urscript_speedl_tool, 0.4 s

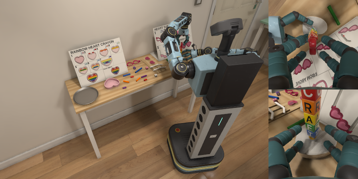R 409 866 1370, -89 36 28, 30 0 96, 43, tips 19 -30 131, 19 30 131, -19 30 131, -19 -30 131. L 387 740 1376, 0 100 0, -98 0 21, 28, tips 19 23 131, 19 -22 131, -19 -23 131, -19 21 131. Base. Camera 923, -3 68 73, 100 4 0

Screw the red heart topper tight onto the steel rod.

speedl(in_tool([0.000, 0.000, 0.000, 0.00, 0.00, 0.00]), a=5) # right
rq_move(156) # right
set_thumb([0.000, 0.000, 0.000]) # right
set_index([0.000, 0.000, 0.000]) # right
set_middle([0.000, 0.000, 0.000]) # right
set_ring([0.000, 0.000, 0.000]) # right
speedl(in_tool([0.000, 0.000, 0.000, 0.00, 0.00, 0.00]), a=5) # left
rq_move(224) # left
set_thumb([0.000, -0.012, 0.000]) # left
set_index([0.000, 0.017, 0.000]) # left
set_middle([0.000, 0.014, 0.000]) # left
set_ring([0.000, -0.017, 0.000]) # left
set_base([0.000, 0.000, 0.000])
